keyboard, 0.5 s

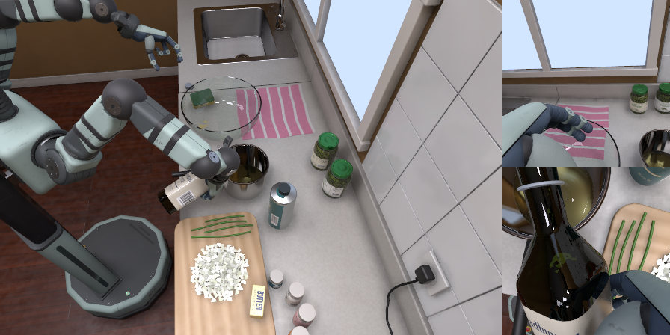R -147 796 519, -78 49 40, 40 87 -28, 61, tips 15 7 105, 18 82 105, 4 81 106, -11 80 102. L -231 561 766, 37 78 -51, -75 -7 -66, 60, tips 13 -3 104, 20 -76 106, 5 -76 106, -8 -34 55. Camera 965, 1 81 58, 100 -1 0

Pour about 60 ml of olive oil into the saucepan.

R> d1 f1 s1 i1 l1 x15 L> x1
